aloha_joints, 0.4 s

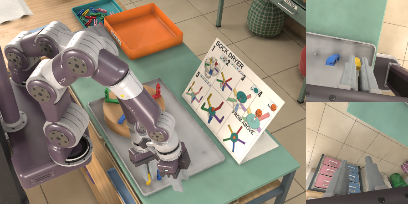R joints 46 -11 42 111 -1 21 6, 297 -435 1150, 20 -21 -96, 78 63 2, 33. L joints -54 57 22 81 62 12 84, 308 -220 913, 0 -30 -95, -100 1 0, 11. Torso joints 861. Base. Camera -159 -1072 2247, 35 62 -71, 87 -49 1
[-0.940, 0.989, 0.381, 1.422, 1.074, 0.207, 1.460, 0.12, 0.801, -0.186, 0.729, 1.940, -0.009, 0.368, 0.105, 0.35, 0.861, 0.000, 0.000, 0.000]

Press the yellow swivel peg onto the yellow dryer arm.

[-0.886, 0.828, 0.339, 1.598, 0.974, 0.248, 1.475, 0.00, 0.799, -0.187, 0.729, 1.941, -0.011, 0.368, 0.108, 0.35, 0.861, 0.000, 0.000, 0.000]
